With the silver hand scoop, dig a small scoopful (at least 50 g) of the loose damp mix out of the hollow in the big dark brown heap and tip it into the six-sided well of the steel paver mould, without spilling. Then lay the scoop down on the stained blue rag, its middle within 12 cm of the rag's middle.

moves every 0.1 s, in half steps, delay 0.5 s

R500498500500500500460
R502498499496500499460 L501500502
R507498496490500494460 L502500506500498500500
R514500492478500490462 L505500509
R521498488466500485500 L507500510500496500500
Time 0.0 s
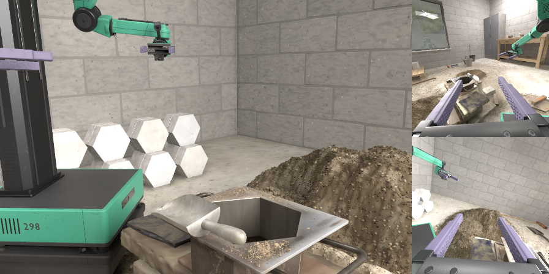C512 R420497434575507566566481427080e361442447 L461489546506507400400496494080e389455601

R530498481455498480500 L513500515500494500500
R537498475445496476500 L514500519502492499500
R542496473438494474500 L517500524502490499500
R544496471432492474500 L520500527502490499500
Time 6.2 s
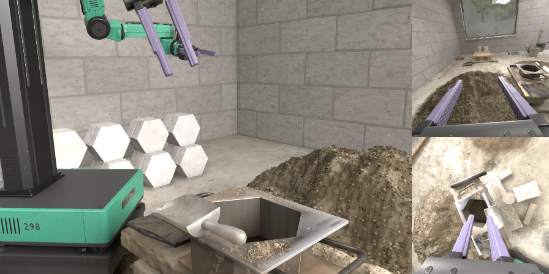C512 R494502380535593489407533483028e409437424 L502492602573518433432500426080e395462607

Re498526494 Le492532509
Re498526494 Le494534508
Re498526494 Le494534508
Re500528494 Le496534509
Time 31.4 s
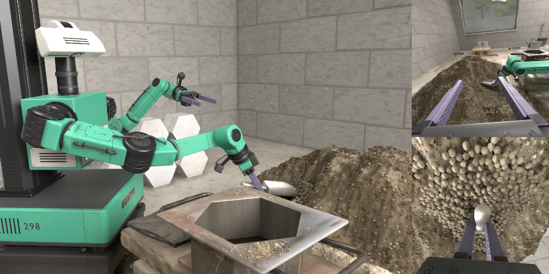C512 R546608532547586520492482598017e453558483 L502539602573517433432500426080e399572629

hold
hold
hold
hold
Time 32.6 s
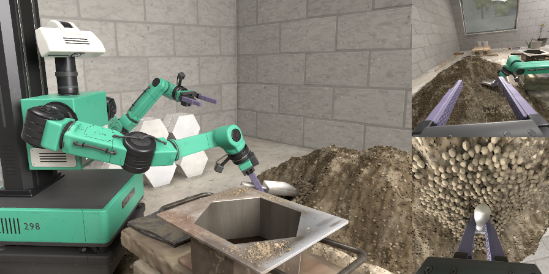C512 R546608532547586520492482598017e453558483 L502539602573517433432500426080e399572629

hold
hold
hold
hold
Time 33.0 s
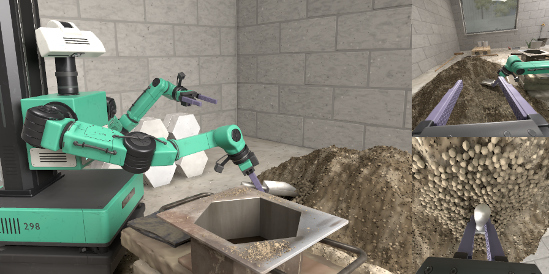C512 R546608532547586520492482598017e453558483 L502539602573517433432500426080e399572629

hold
hold
hold
hold
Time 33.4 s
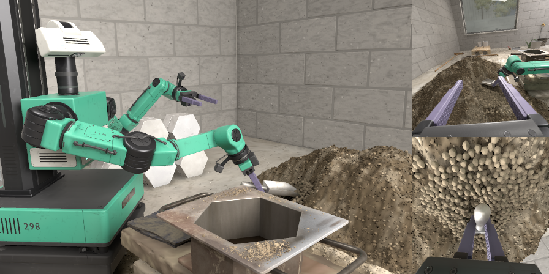C512 R546608532547586520492482598017e453558483 L502539602573517433432500426080e399572629

hold
hold
hold
hold
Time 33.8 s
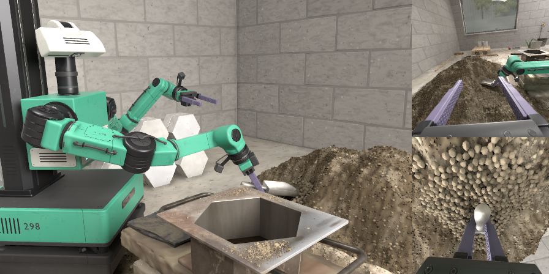C512 R546608532547586520492482598017e453558483 L502539602573517433432500426080e399572629

hold
hold
hold
hold
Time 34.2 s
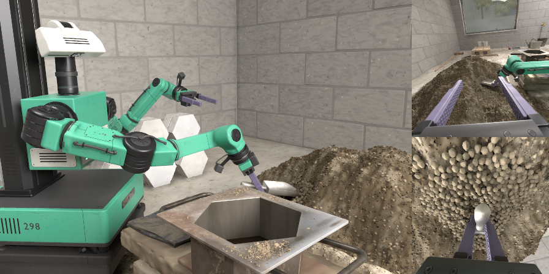C512 R546608532547586520492482598017e453558483 L502539602573517433432500426080e399572629

hold
hold
hold
hold
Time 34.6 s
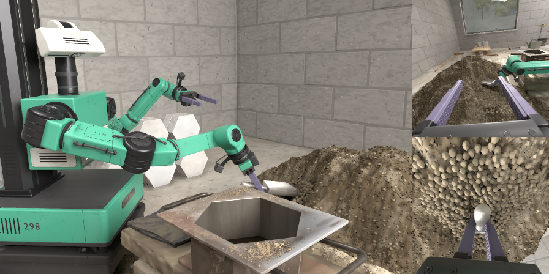C512 R546608532547586520492482598017e453558483 L502539602573517433432500426080e399572629

hold
hold
hold
hold
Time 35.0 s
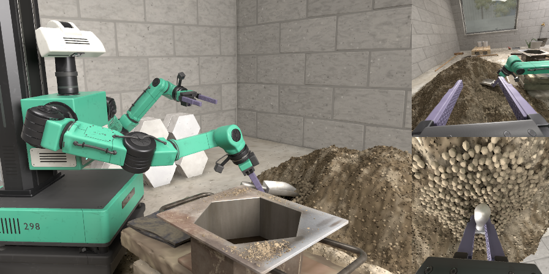C512 R546608532547586520492482598017e453558483 L502539602573517433432500426080e399572629

hold
hold
hold
hold
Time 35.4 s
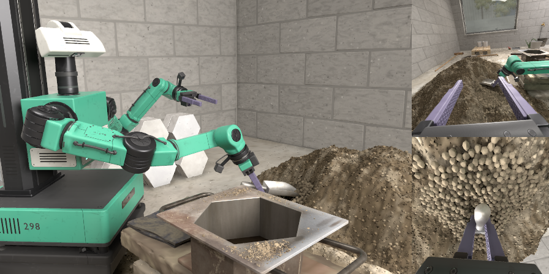C512 R546608532547586520492482598017e453558483 L502539602573517433432500426080e399572629

hold
hold
hold
hold
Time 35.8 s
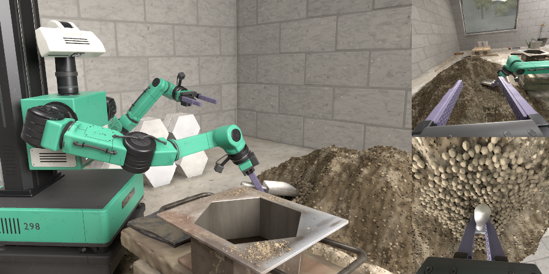C512 R546608532547586520492482598017e453558483 L502539602573517433432500426080e399572629

hold
hold
hold
hold
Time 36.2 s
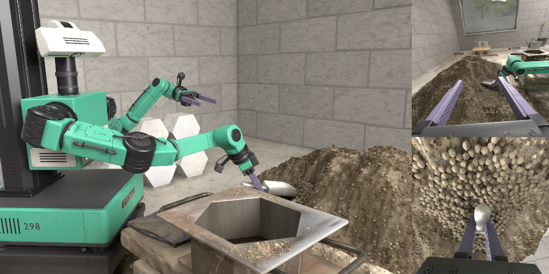C512 R546608532547586520492482598017e453558483 L502539602573517433432500426080e399572629

hold
hold
hold
hold
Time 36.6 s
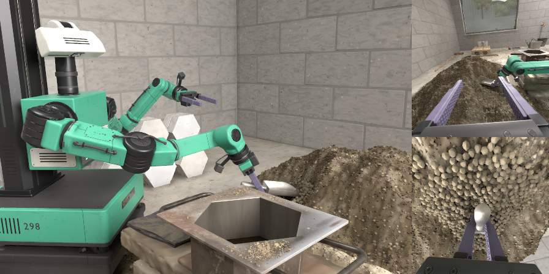C512 R546608532547586520492482598017e453558483 L502539602573517433432500426080e399572629

hold
hold
hold
hold
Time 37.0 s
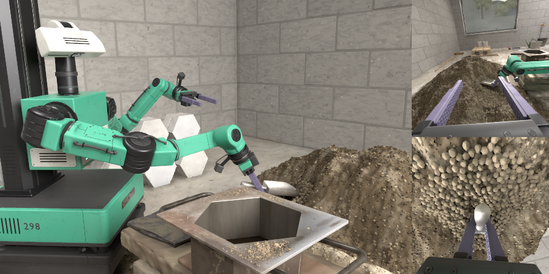C512 R546608532547586520492482598017e453558483 L502539602573517433432500426080e399572629

hold
hold
hold
hold
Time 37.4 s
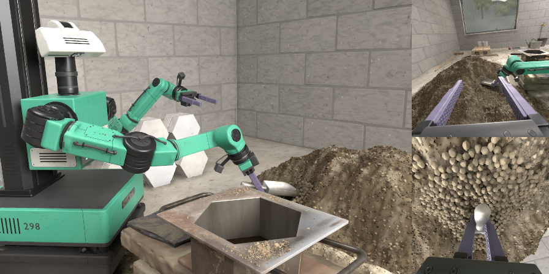C512 R546608532547586520492482598017e453558483 L502539602573517433432500426080e399572629

hold
hold
hold
hold
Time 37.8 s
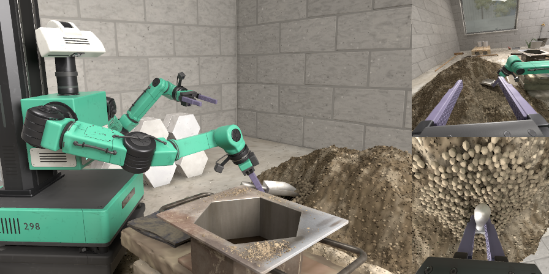C512 R546608532547586520492482598017e453558483 L502539602573517433432500426080e399572629

hold
hold
hold
hold
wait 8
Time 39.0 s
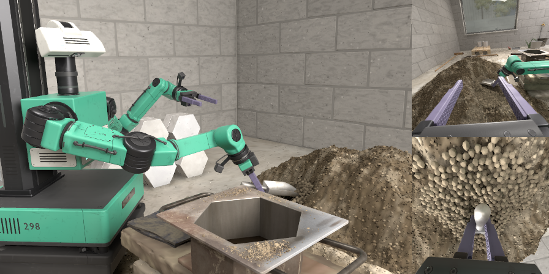C512 R546608532547586520492482598017e453558483 L502539602573517433432500426080e399572629

hold
hold
hold
hold
R504500499499500498500
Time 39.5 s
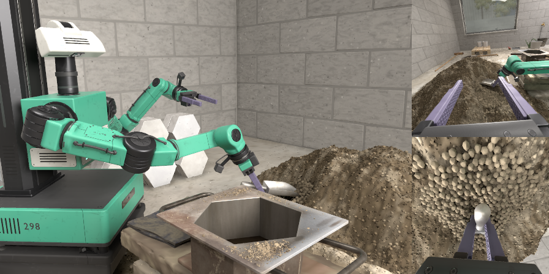C512 R546608532547586520492482598017e453558483 L502539602573517433432500426080e399572629

R502502499
R506502500500500494500
R511502501501500489500
R513502502503500482500
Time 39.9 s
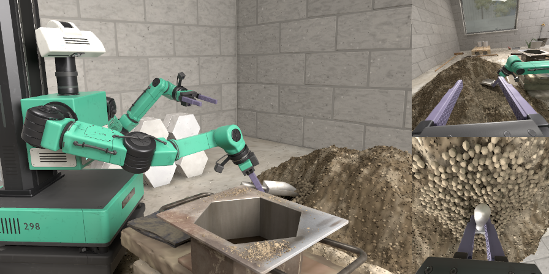C512 R546608532547586520492482598017e453558483 L502539602573517433432500426080e399572629

R513500502504500478500e494518473
R513500501503502480500
R510498499502502487500
R506498500502500493500
